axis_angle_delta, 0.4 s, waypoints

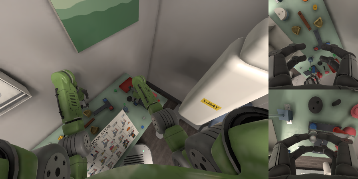R 515 -89 908, 0 0 -100, 78 -62 0, 18, tips 18 -17 131, 18 17 130, -18 7 126, -18 -7 126. L 451 292 1064, 0 0 -100, 99 16 0, 37, tips 18 26 130, 18 -26 131, -18 -26 130, -18 26 130. Base. Head -7 56. Camera 104 -8 1677, 56 -7 -83, -12 -99 0

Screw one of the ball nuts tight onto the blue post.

right position: -0.6 1.3 0.0; rotation: 0.01 0.00 -1.00 53.0; gripper: 0.3; thumb: 0.1 0.8 -0.4; index: -0.3 -1.1 -0.4; middle: 0.0 -0.1 -0.1; ring: 0.0 0.1 -0.1
left position: 0.0 0.0 0.0; gripper: 3.6; thumb: 0.0 -0.1 -0.1; index: 0.0 0.1 -0.1; middle: 0.0 0.1 0.0; ring: 0.0 0.0 0.0
base: 0.0 0.0 0.0
